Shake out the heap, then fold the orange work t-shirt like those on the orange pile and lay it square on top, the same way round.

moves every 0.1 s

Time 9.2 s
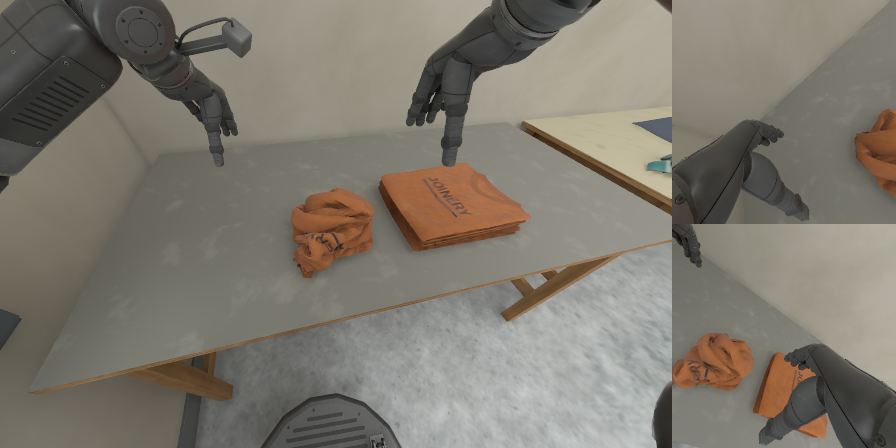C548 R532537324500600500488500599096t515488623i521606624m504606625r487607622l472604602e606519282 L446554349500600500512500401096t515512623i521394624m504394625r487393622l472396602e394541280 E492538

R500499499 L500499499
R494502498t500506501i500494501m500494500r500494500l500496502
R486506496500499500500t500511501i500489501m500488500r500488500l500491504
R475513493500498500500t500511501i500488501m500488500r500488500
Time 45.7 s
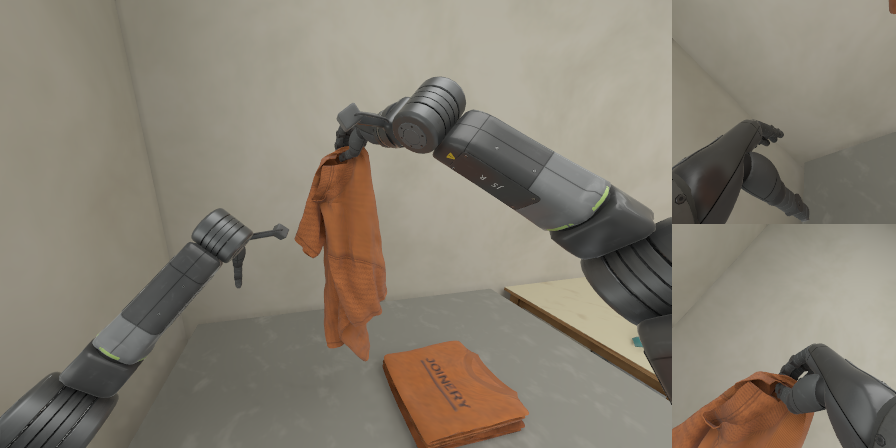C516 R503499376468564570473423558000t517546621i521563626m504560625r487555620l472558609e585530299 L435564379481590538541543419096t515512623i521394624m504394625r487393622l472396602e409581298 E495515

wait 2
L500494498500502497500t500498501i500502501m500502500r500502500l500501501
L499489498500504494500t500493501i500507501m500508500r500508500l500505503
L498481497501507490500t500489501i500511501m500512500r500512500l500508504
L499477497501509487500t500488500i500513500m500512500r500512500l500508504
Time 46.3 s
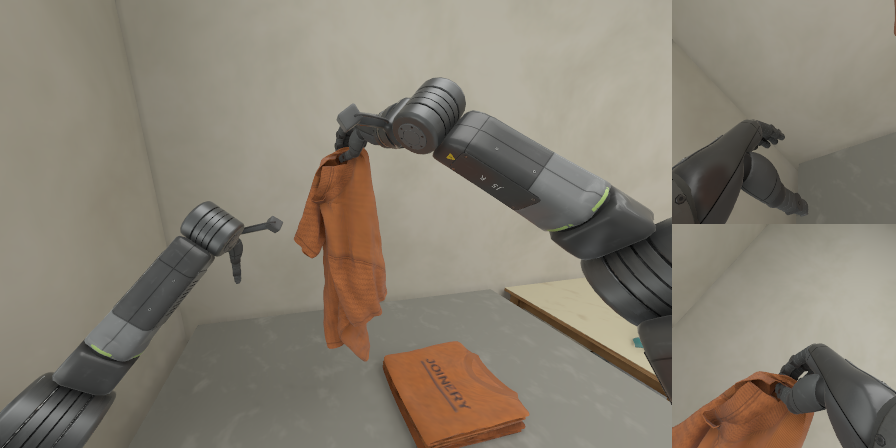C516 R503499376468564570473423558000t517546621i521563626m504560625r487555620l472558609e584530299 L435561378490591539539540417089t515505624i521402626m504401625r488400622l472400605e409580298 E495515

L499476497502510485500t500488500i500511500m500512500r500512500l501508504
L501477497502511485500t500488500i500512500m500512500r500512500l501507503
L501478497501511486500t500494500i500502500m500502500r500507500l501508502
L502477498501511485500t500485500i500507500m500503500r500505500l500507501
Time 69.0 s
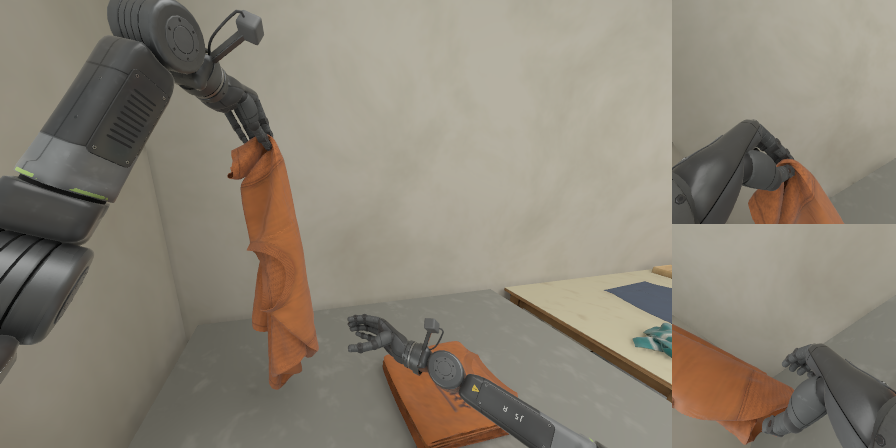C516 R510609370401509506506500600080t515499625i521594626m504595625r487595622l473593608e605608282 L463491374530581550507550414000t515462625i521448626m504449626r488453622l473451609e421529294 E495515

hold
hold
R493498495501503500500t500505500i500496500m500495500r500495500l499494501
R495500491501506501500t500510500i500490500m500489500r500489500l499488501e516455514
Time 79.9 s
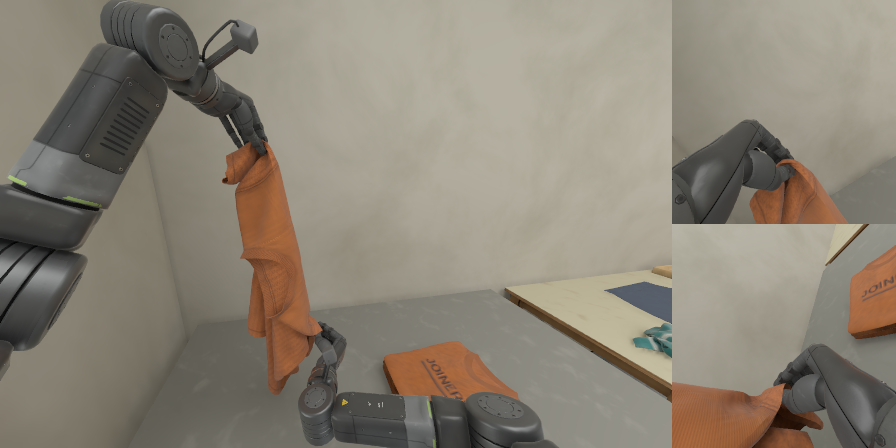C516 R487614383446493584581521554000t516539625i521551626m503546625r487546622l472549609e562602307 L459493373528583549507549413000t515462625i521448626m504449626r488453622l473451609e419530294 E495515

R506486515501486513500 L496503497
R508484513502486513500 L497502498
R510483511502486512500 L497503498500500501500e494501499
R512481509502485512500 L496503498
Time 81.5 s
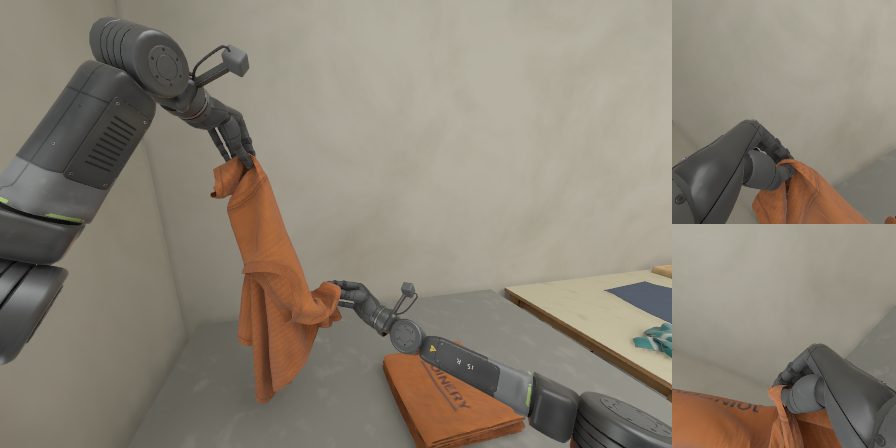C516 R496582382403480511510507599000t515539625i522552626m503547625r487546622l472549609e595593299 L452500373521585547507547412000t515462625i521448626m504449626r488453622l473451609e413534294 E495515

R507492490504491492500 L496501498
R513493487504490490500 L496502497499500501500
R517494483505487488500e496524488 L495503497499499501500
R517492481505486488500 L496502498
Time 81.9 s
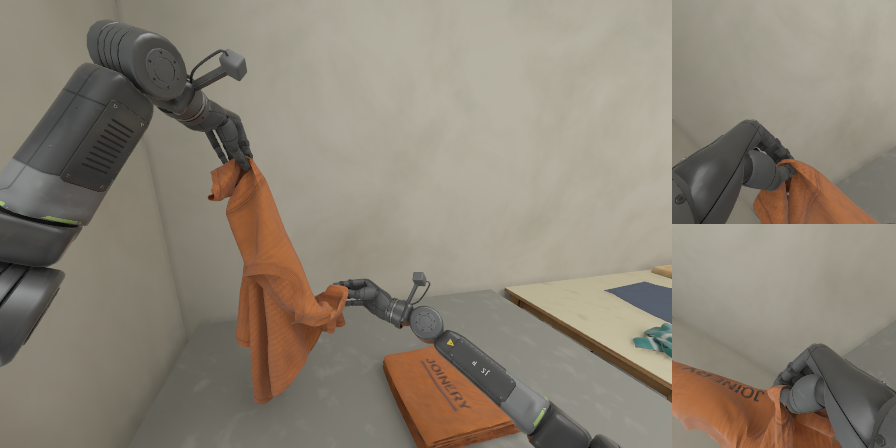C516 R501581377400494496496501600000t515539625i522552626m503547625r487546622l472549609e593606293 L451502373519586547507546412000t515462625i521448626m504449626r488453622l473451609e412535294 E495515

R513495484503489490500 L497501498
R507496491 L498500498
R501498497501498498500
R499499499
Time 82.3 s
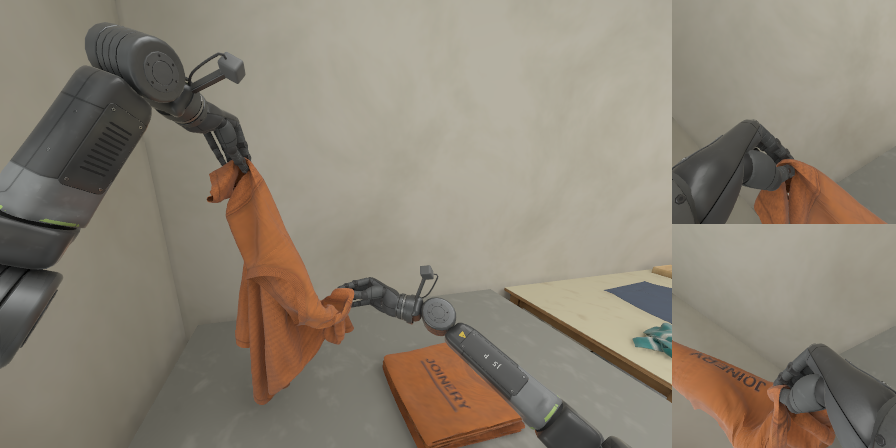C516 R504581374401502488488500599000t515540625i522552626m503547625r487546622l472549609e595605292 L450502373519586547507546412000t515462625i521448626m504449626r488453622l473451609e411535294 E495515

hold
hold
hold
R499498498
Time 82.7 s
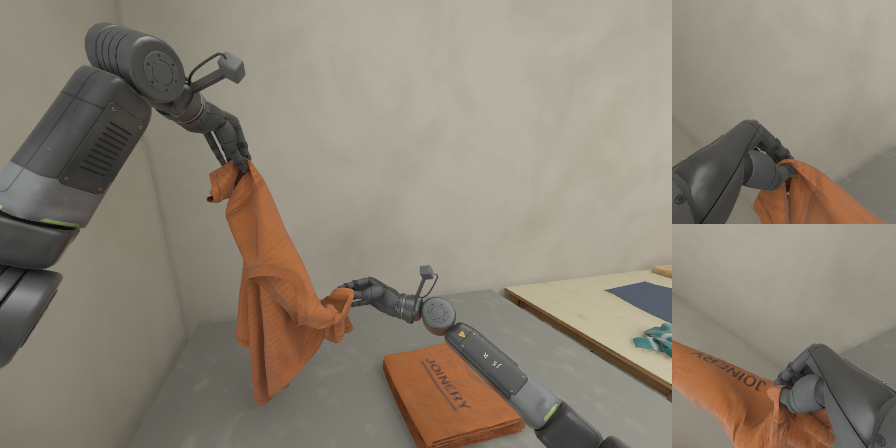C516 R504581374401502488488500599000t515540625i522552626m503547625r487546622l472549609e595605292 L450502373519586547507546412000t515462625i521448626m504449626r488453622l473451609e411535294 E495515

hold
hold
hold
hold
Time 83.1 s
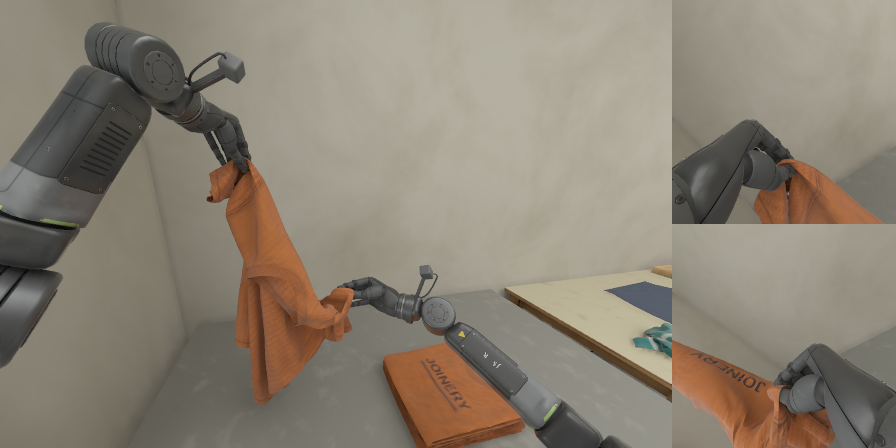C516 R504580374401502488488500599000t515540625i522552626m503547625r487546622l472549609e595605292 L450502373519586547507546412000t515462625i521448626m504449626r488453622l473451609e411535294 E495515

hold
hold
R508499491500495494500 L498500498500500501500
R518500484501491488500 L496502498
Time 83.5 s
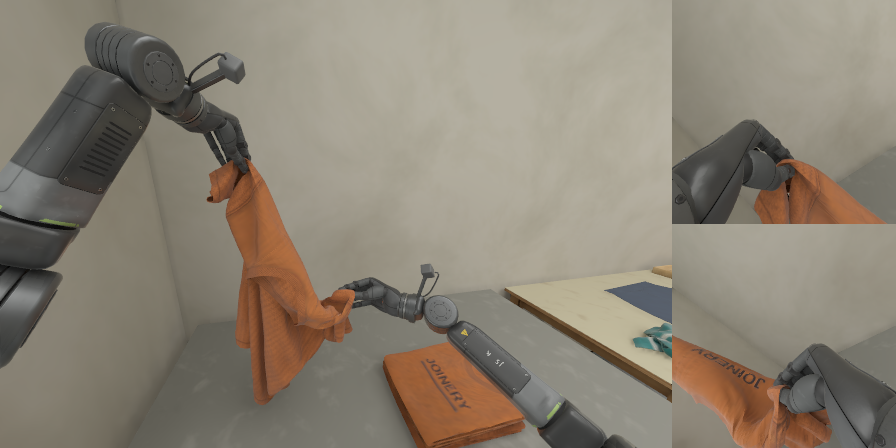C516 R506581372401507484484501599000t515540625i522552626m503547625r487546622l472549609e596605292 L450502372518586547507546412000t515462625i521448626m504449626r488453622l473451609e411535293 E495515

R526500479501489485500 L495503498499499501500
R528502478501490484500 L496503498499499501500
R528500484502493484500 L496502498
R527498491505497485500 L495503498500500501500
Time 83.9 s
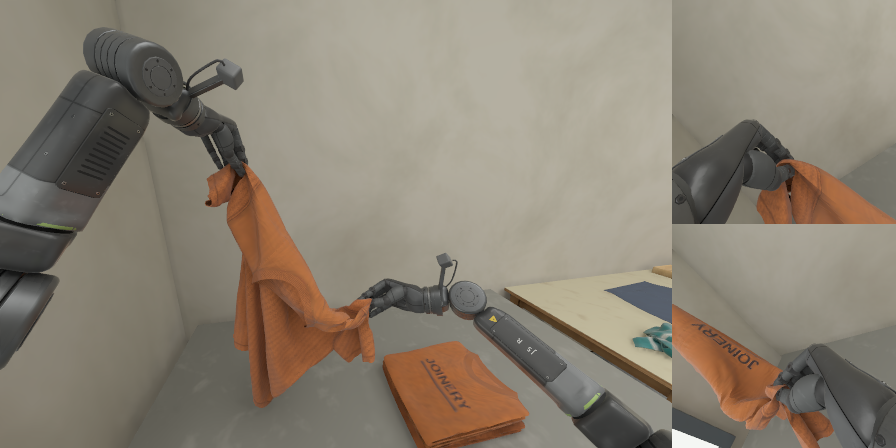C516 R517582364408528474474503596000t515540625i522552626m503547625r487546622l472549609e604597289 L448504372517587546507546411000t515462625i521448626m504449626r488453622l473451609e410536294 E495515

R525491499508501486500 L494503498500499501500
R524484504510504486500 L494503498499499501500
R523477507511506486500 L495502498
R523473508511506486500 L496502498500500501500
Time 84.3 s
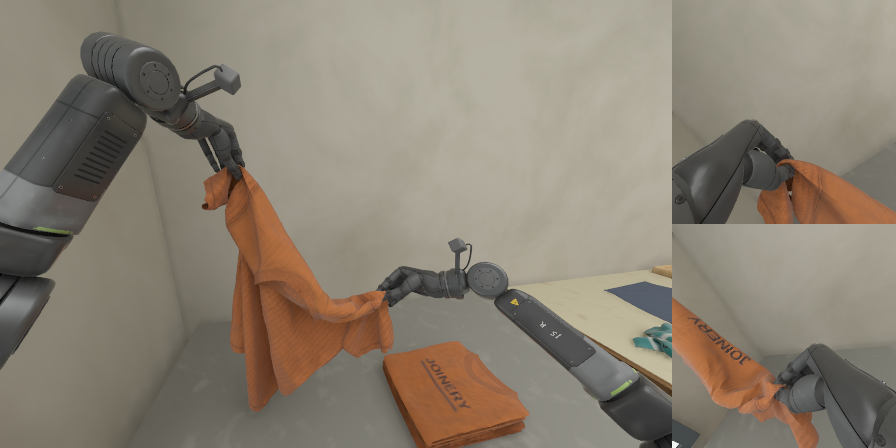C516 R528577367414549485479495598000t515540625i522552626m503547625r487546622l472549609e609589288 L446506372515588545507545411000t515462625i521448626m504449626r488453622l473451609e408537293 E495515

R523468510512506486500 L495503498500500502500
R523466511512507486500 L495503497
R523465511512507486500 L494503497499499501500
R523466510511507486500 L493503498
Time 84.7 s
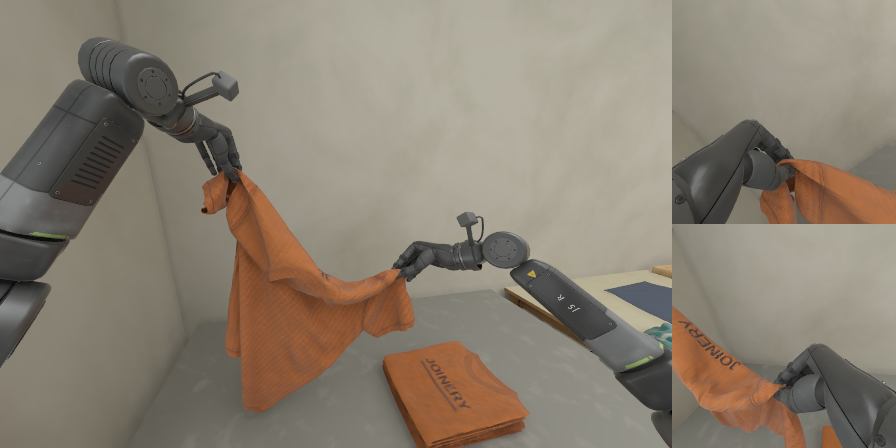C516 R538565372425566501486482597000t515540625i522552626m503547625r487546622l472549609e611579289 L444508372513588545507544411000t515462625i521448626m504449626r488453622l473451609e407538293 E495515

R524464510510507485500 L492504498499499501500
R525462511508507485500 L492505498499499502500
R525460511508507485500 L492506497499499502500
R523459510508507485500 L491506497499499502500
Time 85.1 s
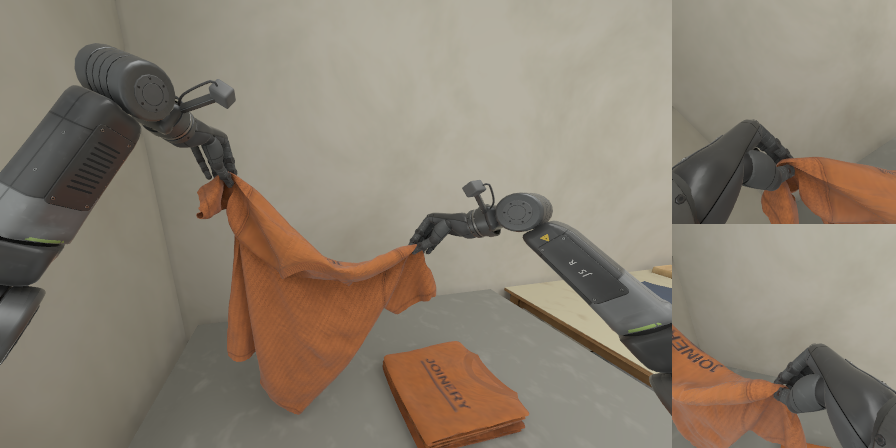C516 R549550378441579517491473596000t515540625i522552626m503546625r487546622l472549609e610569292 L441510372510589544507543410000t515462625i521448626m504449626r488453622l473451609e405540293 E495515

R519455507508507485500 L491506498
R515453503507507485500 L491506498500499502500
R512451501507507484500 L492506497500499502500
R510451501507506484500 L492505497499499502500
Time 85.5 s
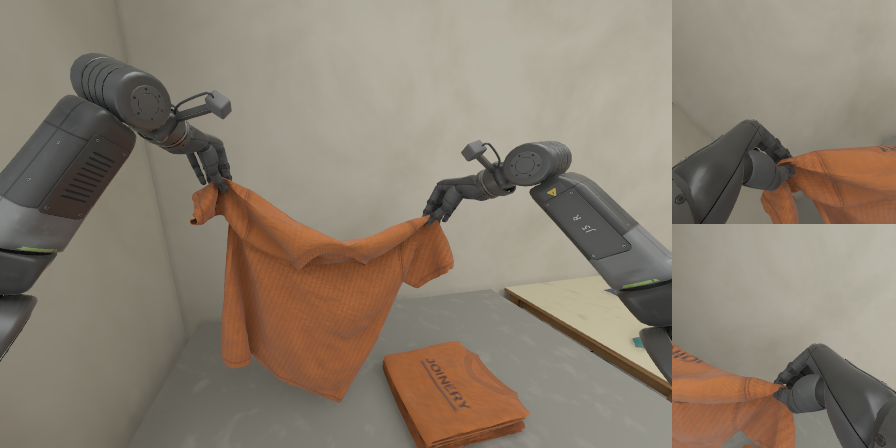C516 R557532380462588529493466594000t515540625i522552626m503546625r487546622l472549609e606555295 L438513371507590544507543410000t515462625i521448626m504449626r488453622l473451609e403542292 E495515

R507449500508506485500 L492505498
R505452499507506486500 L493504498499499501500
R502459498506505489500 L495503498
R500470498504503492500 L496501498
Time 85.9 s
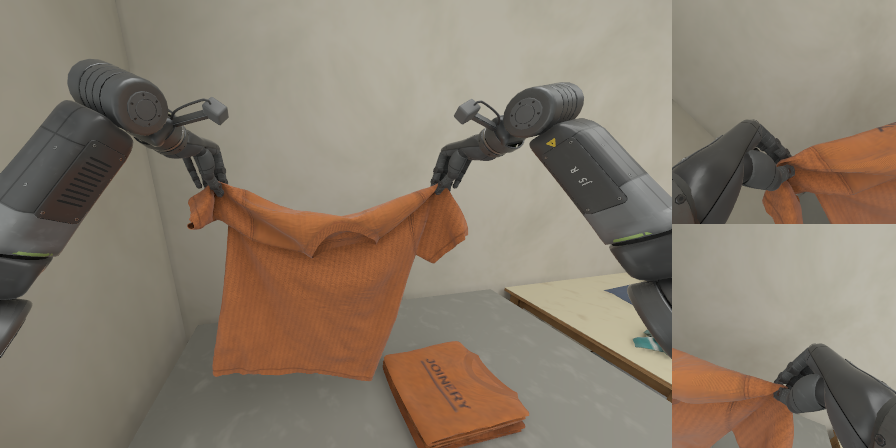C516 R559514381480590539493459591000t515540625i522552626m503546625r487546622l472549609e599541296 L436515371506590543508542410000t515462625i521448626m504449626r488453622l473451609e402543292 E495515

R500483498503502495500 L498501498500500501500
hold
hold
hold
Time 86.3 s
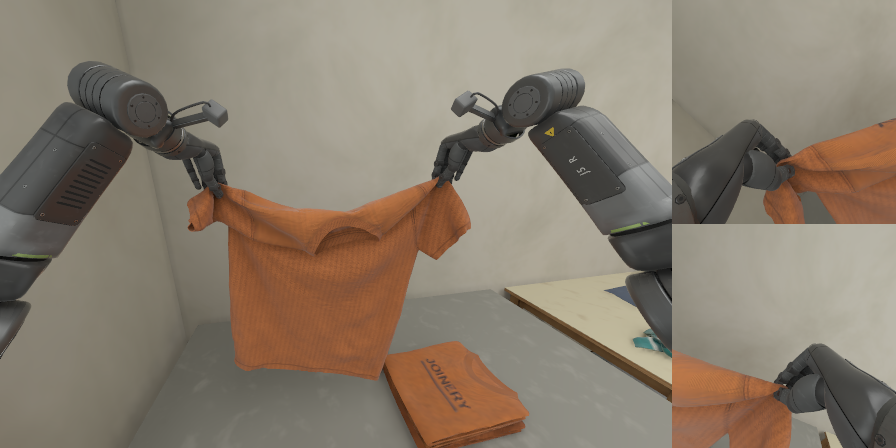C516 R560511381483590541493458590000t515540625i522552626m503546625r487546622l472549609e597538296 L435516371505590543507542410000t515462625i521448626m504449626r488453622l473451609e401543292 E495515

hold
L499498498
hold
hold
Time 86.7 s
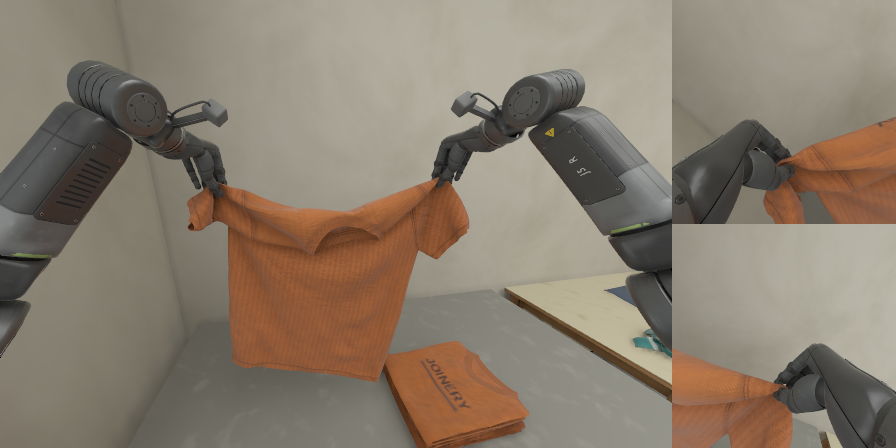C516 R560512381483590541493458590000t515540625i522552626m503546625r487546622l472549609e597538296 L435515371505590543507542410000t515462625i521448626m504449626r488453622l473451609e401543292 E495515

hold
hold
hold
hold
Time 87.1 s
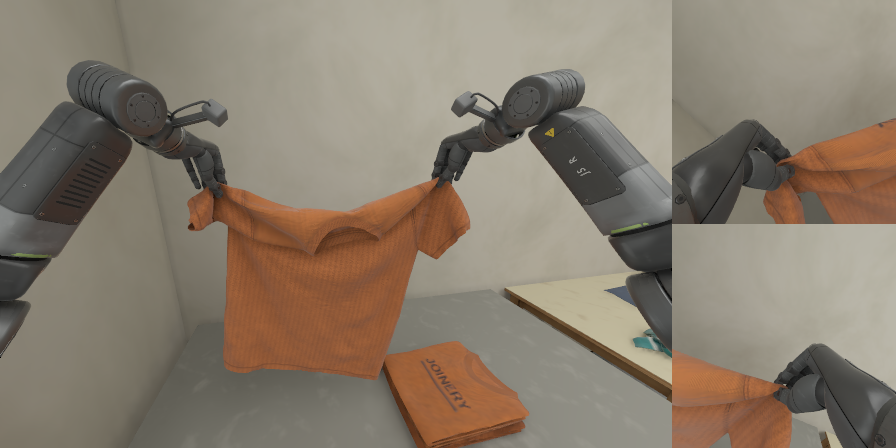C516 R560512381483590541493458590000t515540625i522552626m503546625r487546622l472549609e597538296 L435515371505590543507542410000t515462625i521448626m504449626r488453622l473451609e401543292 E495515

hold
hold
hold
hold
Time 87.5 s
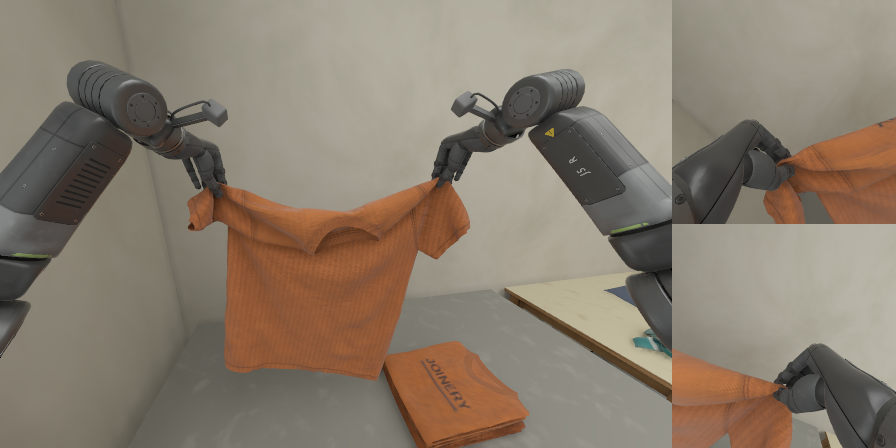C516 R560512381483590541493458590000t515540625i522552626m503546625r487546622l472549609e597538296 L435515371505590543507542410000t515462625i521448626m504449626r488453622l473451609e401543292 E495515

hold
hold
hold
hold
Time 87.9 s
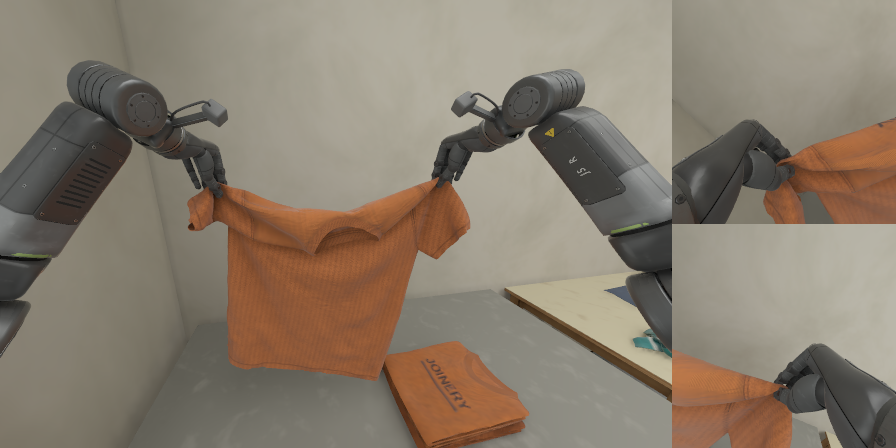C516 R560512381483590541493458590000t515540625i522552626m503546625r487546622l472549609e597538296 L435515371505590543507542410000t515462625i521448626m504449626r488453622l473451609e401543292 E495515

hold
hold
hold
hold
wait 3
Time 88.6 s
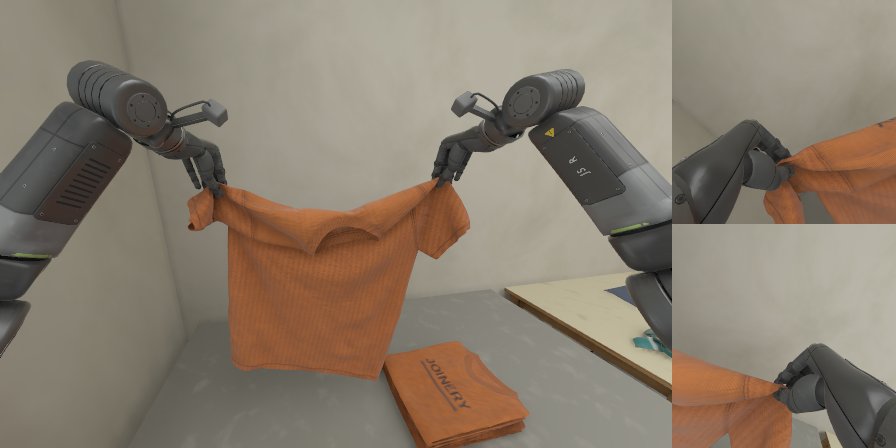C516 R560512381483590541493458590000t515540625i522552626m503546625r487546622l472549609e597538296 L435515371505590543507542410000t515462625i521448626m504449626r488453622l473451609e401543292 E495515

hold
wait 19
R499486498502502497500 L501506498500501498500
R498474498505503494500 L503513499500502495500
R496467497507504492500 L502518499501502494500
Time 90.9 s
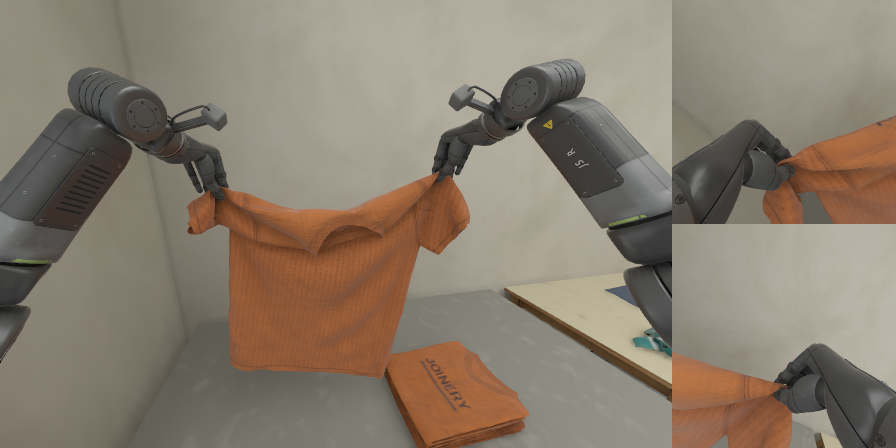C516 R559507381487589544493455589000t515540625i522552626m503546625r487546622l472549609e594535296 L436518371508590542507542409000t515462625i521448626m504449626r488453622l473451609e400546292 E495515

R496469499507504492500 L501515500501502495500
R497471509505503495500 L500502510500502497500
R498478517 L499490517
R501498502 L501498502
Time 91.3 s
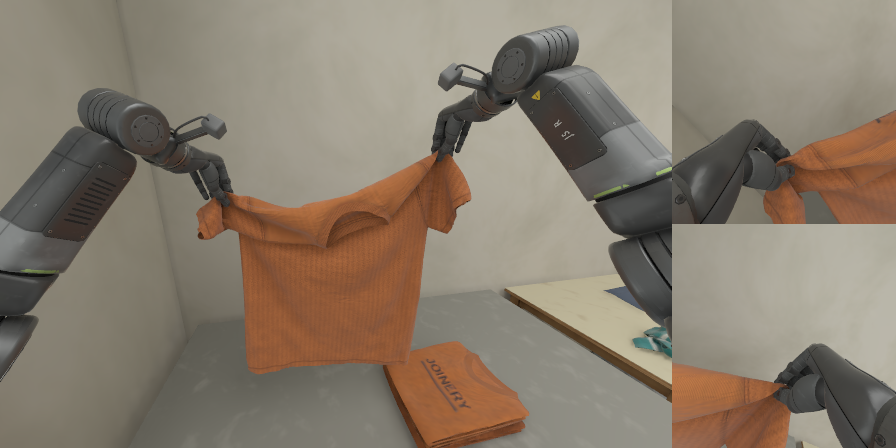C516 R559496385495587550493450586000t515540625i522552626m503546625r487546622l472549609e587527297 L437520375514590542507542409000t515462625i521448626m504449626r488453622l473451609e402548293 E495515

R503519477 L503517477e480517491
R505529460 L504528461
R505529456 L504528457
R503525461500500500500 L503525462500500499500
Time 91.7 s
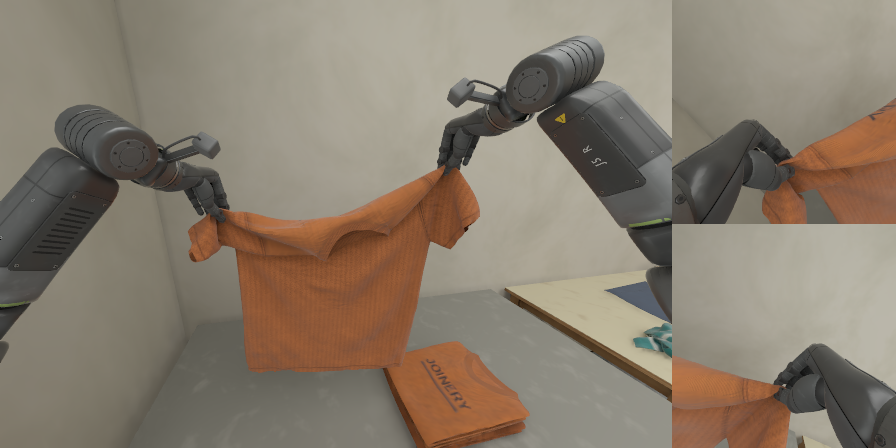C516 R560505374496586551493449586000t515540625i522552626m503546625r487546622l472549609e600536293 L438529364513589543507542410000t515462625i521448626m504449626r488453622l473451609e392556289 E495515

R500506492 L499505493
R496482528 L496482529
R494470547 L495470547
R495477537 L496477537
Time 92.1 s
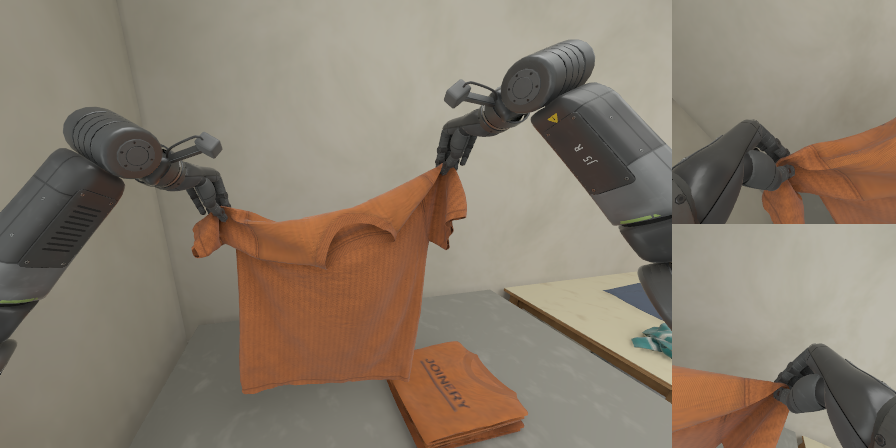C516 R559502380496587550493450586000t515540625i522552626m503546625r487546622l472549609e594533296 L437526370514589542508542409000t515462625i521448626m504449626r488453622l473451609e396553292 E495515

R498484520 L498484520
R500487508 L499487508
R500486504 L500486505
R499489507 L499488508
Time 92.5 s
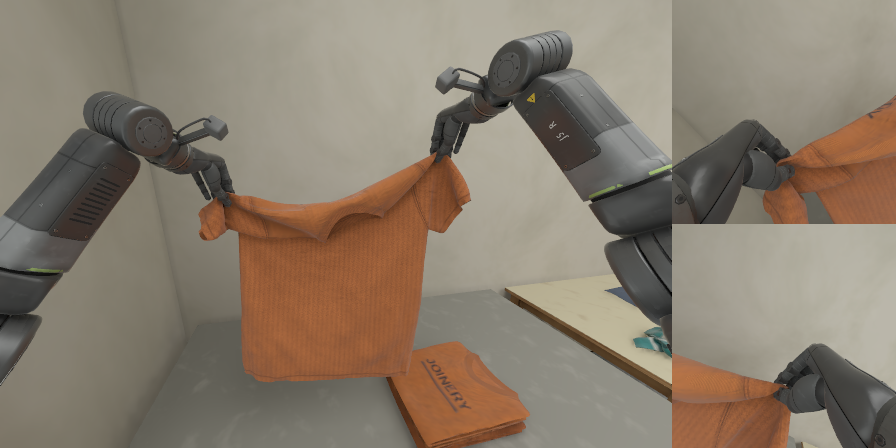C516 R559497386496587550493450586000t515540625i522552626m503546625r487546622l472549609e586527296 L437521377514589542508542409000t515462625i521448626m504449626r488453622l473451609e401548293 E495515

R499491511 L498491511
R498491513 L498491512
R494493513499499499500e477482497 L498491512
R495491510500500499500e479475489 L499489510
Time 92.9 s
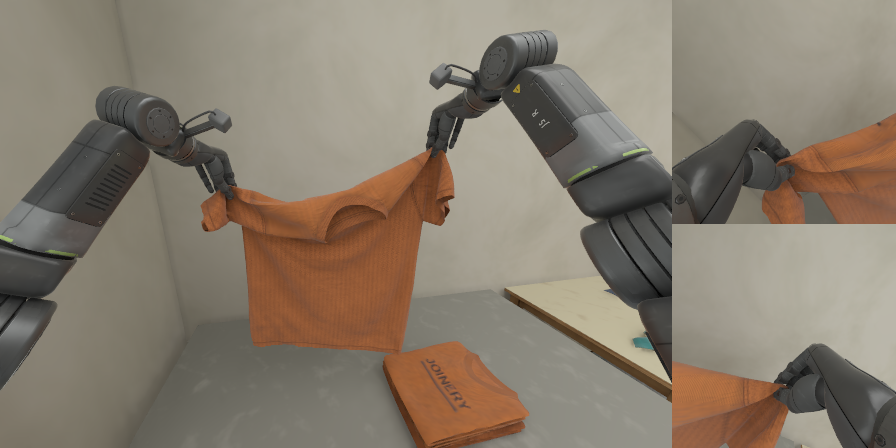C516 R558494392496587549492451587000t515540625i522552626m503546625r487546622l472549609e578522297 L436518382514590542508542409000t515462625i521448626m504449626r488453622l473451609e406544294 E495515

R502494497501501500500e504484486 L500497498
R506503481e532502487 L501507483
R505515473 L502514473
R503519472 L504518472
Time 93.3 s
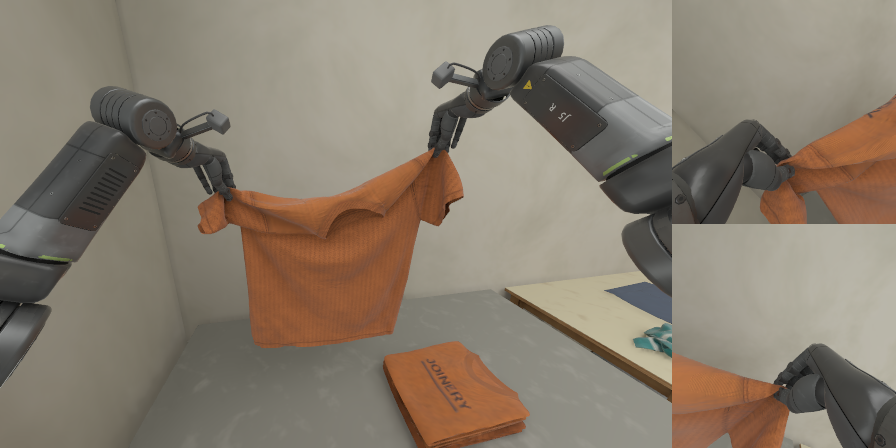C516 R559495388496587550493450586000t515540625i522552626m503546625r487546622l472549609e587520291 L437519378514589543508542410000t515462625i521448626m504449626r488453622l473451609e403547294 E495515

R503519473 L503518473e478518491
R502523466 L502523467
R503531454 L502531454
R502523464 L502524464
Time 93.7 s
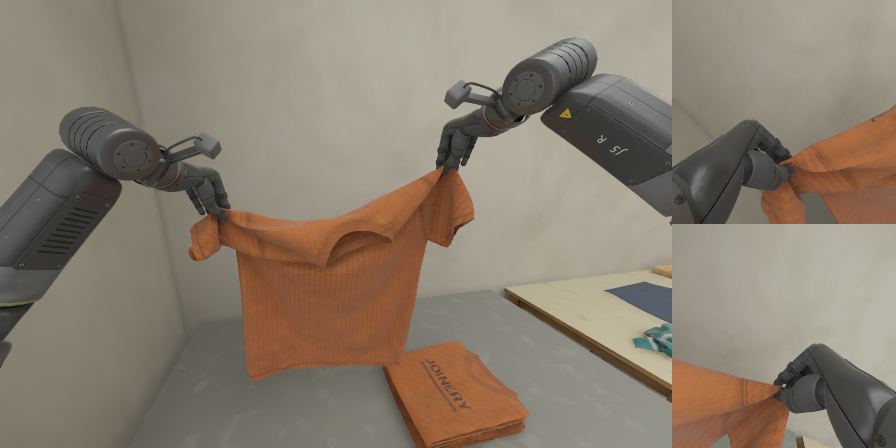C516 R560506374496586550493450586000t515540625i522552626m503546625r487546622l472549609e604528284 L438530364514589543508542410000t515462625i521448626m504449626r488453622l473451609e392557288 E495515

R500495503 L499496503
R496472539 L496472540
R494467550 L495468550
R494469544 L495470544
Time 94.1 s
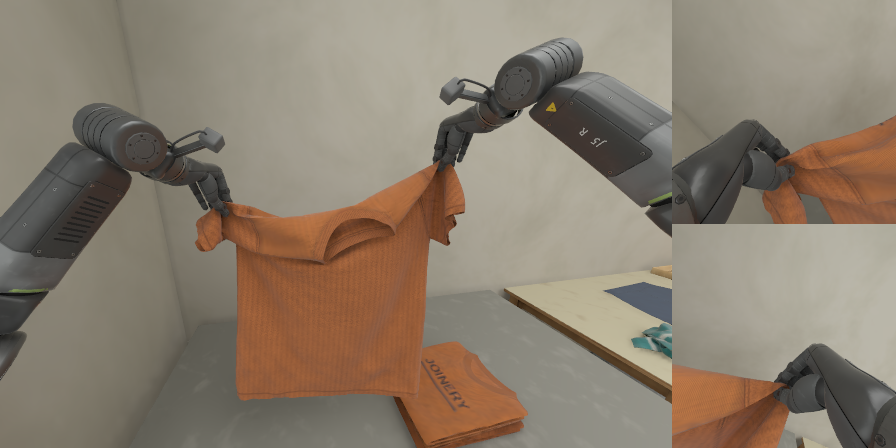C516 R559501383496587549493451587000t515540625i522552626m503546625r487546622l472549609e594524290 L437524373514590542508542409000t515462625i521448626m504449626r488453622l473451609e398551293 E495515

R497479520 L497480521
R500494492 L500494493
R504505474 L502505475
R504509473 L503508474
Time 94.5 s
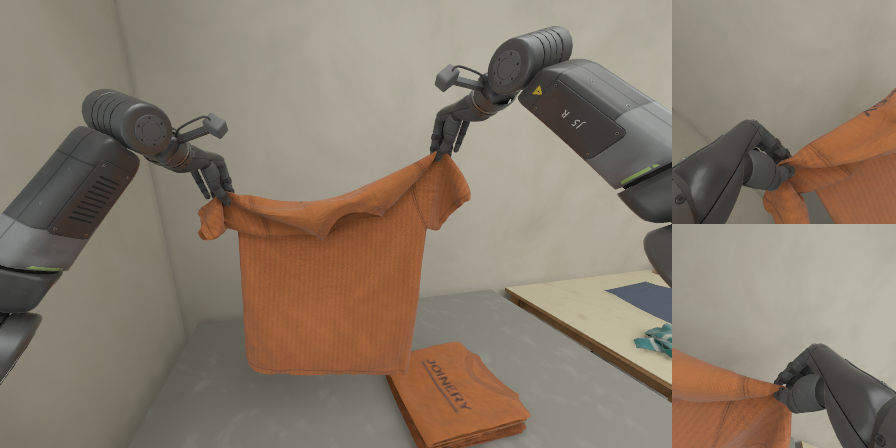C516 R559497384496587549493450587000t515540625i522552626m503546625r487546622l472549609e591521289 L437521375514589543508542409000t515462625i521448626m504449626r488453622l473451609e401549292 E495515

R502507483 L502506484
L500504495
hold
hold
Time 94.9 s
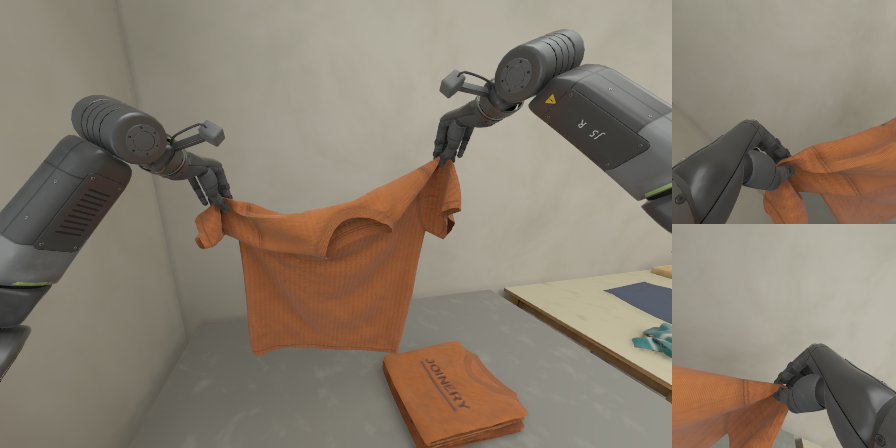C516 R559500382496587550493450586000t515540625i522552626m503546625r487546622l472549609e595524289 L437524372514589543508542410000t515462625i521448626m504449626r488453622l473451609e398551292 E495515

hold
hold
hold
R501498496 L500497497
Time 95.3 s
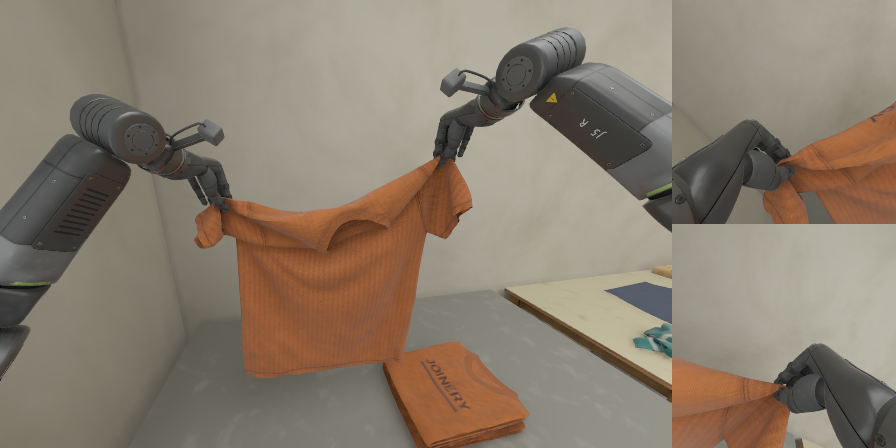C516 R559499381496587550493450586000t515540625i522552626m503546625r487546622l472549609e595523288 L437523371514589543508542410000t515462625i521448626m504449626r488453622l473451609e398551292 E495515

R501498497 L500498497
R500498497 L500498498
hold
R500498498
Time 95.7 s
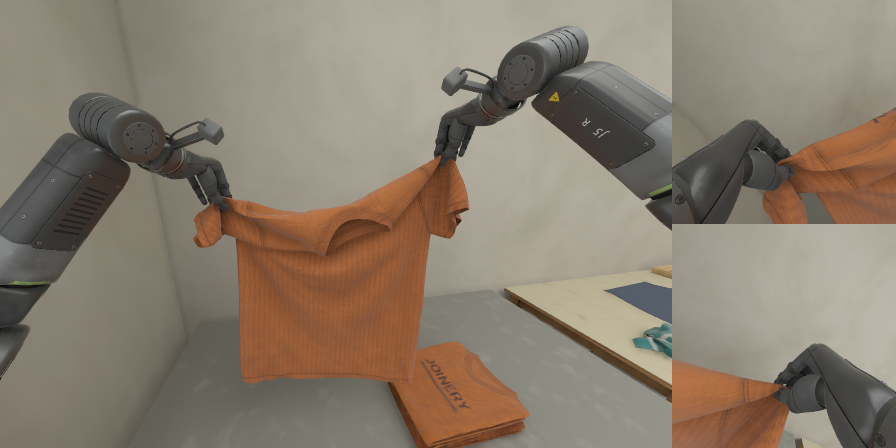C516 R559499380496587550493450586000t515540625i522552626m503546625r487546622l472549609e595523288 L437523371514589543508542410000t515462625i521448626m504449626r488453622l473451609e398551292 E495515

hold
hold
hold
hold
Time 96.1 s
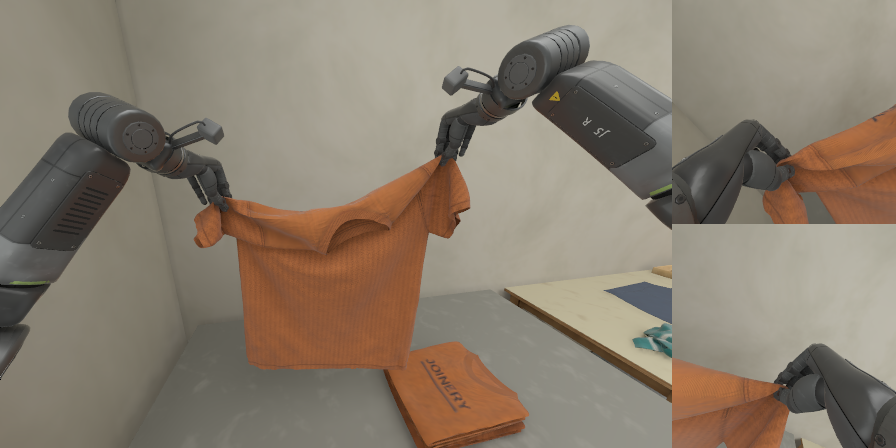C516 R560499380496587550493450586000t515540625i522552626m503546625r487546622l472549609e595523288 L438523371514589543508542410000t515462625i521448626m504449626r488453622l473451609e398551292 E495515

hold
hold
hold
hold
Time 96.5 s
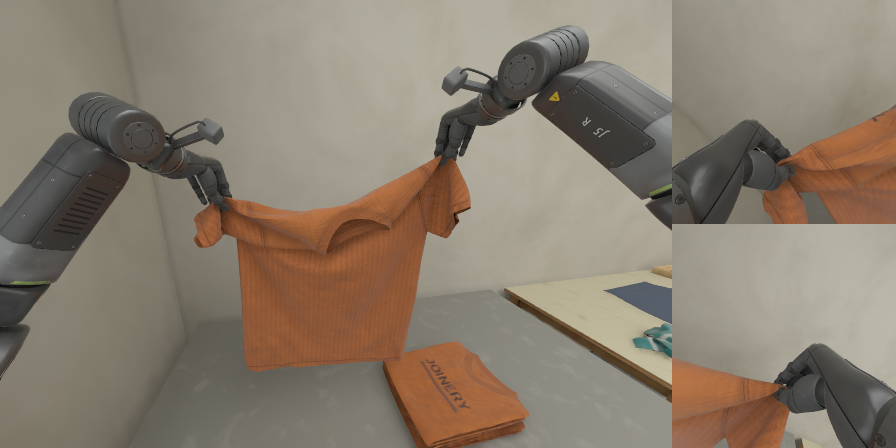C516 R560499380496587550493450586000t515540625i522552626m503546625r487546622l472549609e595523288 L437523371514589543508542410000t515462625i521448626m504449626r488453622l473451609e398551292 E495515

hold
hold
hold
hold
